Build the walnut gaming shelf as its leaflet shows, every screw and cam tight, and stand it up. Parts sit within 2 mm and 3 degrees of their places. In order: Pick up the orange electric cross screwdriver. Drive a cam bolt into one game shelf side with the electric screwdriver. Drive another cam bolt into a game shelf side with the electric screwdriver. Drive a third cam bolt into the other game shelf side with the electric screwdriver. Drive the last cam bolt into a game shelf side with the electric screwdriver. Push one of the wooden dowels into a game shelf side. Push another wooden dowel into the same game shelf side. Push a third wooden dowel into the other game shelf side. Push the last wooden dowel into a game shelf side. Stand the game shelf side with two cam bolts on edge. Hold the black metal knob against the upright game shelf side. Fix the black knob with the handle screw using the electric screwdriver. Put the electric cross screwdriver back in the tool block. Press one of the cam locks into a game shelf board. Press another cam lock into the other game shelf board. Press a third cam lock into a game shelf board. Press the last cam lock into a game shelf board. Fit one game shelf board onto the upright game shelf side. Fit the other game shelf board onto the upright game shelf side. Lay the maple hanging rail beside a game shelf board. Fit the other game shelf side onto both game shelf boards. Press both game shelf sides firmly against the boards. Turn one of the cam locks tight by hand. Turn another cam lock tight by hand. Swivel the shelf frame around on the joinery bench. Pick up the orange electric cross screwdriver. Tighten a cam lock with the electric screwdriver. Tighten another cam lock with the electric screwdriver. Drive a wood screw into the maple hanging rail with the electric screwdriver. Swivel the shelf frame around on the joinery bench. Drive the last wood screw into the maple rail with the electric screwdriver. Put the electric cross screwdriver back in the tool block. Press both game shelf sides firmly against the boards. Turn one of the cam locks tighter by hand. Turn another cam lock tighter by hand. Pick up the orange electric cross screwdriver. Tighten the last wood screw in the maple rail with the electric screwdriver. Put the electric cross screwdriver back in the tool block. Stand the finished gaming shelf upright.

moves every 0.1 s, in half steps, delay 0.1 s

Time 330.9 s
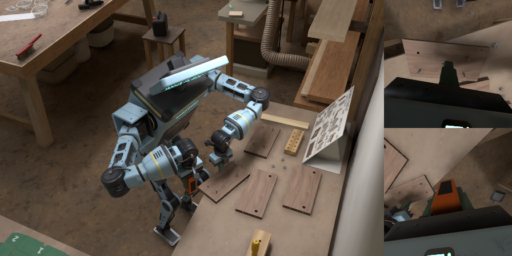C542 R482823516500600501418500443042e411783491 L517861569500600500582500557000e570793624

B498470500
B498474500
B498479500
B499484500
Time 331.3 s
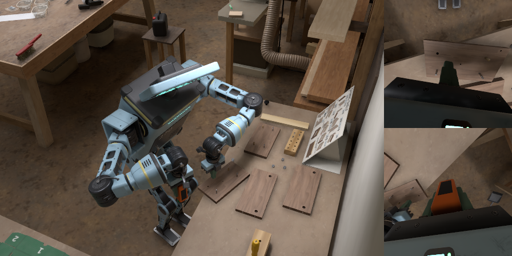C542 R472823505500600501418500443042e400783480 L507861558500600500582500557000e559793613

B499491500
hold
hold
hold
